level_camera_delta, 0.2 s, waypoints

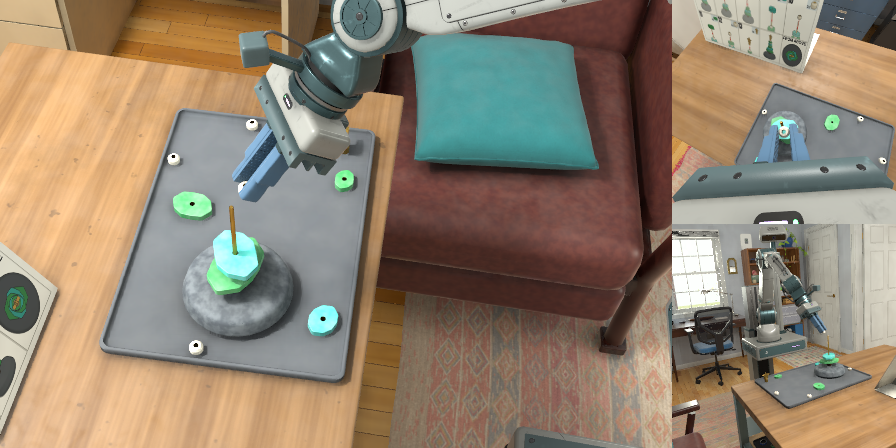R -60 671 576, -54 82 -20, -35 0 94, 15. Camera 1747, 3 79 61, 100 -4 0

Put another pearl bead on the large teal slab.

R489503493500500500485
